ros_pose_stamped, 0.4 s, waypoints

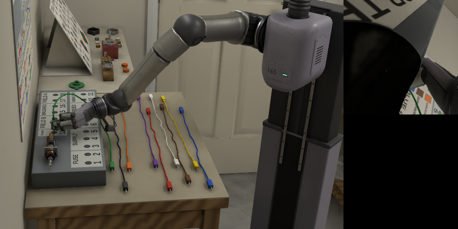R 635 -420 961, 51 -83 -23, 86 51 6, 8, tips 12 28 105, 20 48 106, 5 49 105, -9 36 47. Base. Camera 1588 753 1700, -71 -56 -42, -64 77 5
pose: {position: {x: 0.6353, y: -0.4196, z: 0.9611}, orientation: {x: 0.405, y: 0.673, z: -0.286, w: 0.548}}
gripper: {position: 0.0075}
thumb: {thumb_x: 0.0120, thumb_y: 0.0283, thumb_z: 0.1045}
index: {index_x: 0.0204, index_y: 0.0479, index_z: 0.1059}
middle: {middle_x: 0.0049, middle_y: 0.0491, middle_z: 0.1051}
ring: {ring_x: -0.0085, ring_y: 0.0360, ring_z: 0.0470}
base: {forward: 0.0000, left: 0.0000, turn_left: 0.000}

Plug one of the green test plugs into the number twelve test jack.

pose: {position: {x: 0.6343, y: -0.4214, z: 0.9526}, orientation: {x: 0.433, y: 0.668, z: -0.250, w: 0.551}}
gripper: {position: 0.0000}
thumb: {thumb_x: 0.0199, thumb_y: 0.0699, thumb_z: 0.0780}
index: {index_x: 0.0152, index_y: 0.0238, index_z: 0.0924}
middle: {middle_x: 0.0040, middle_y: 0.0295, middle_z: 0.0936}
ring: {ring_x: -0.0085, ring_y: 0.0361, ring_z: 0.0469}
base: {forward: -0.0001, left: 0.0001, turn_left: 0.000}
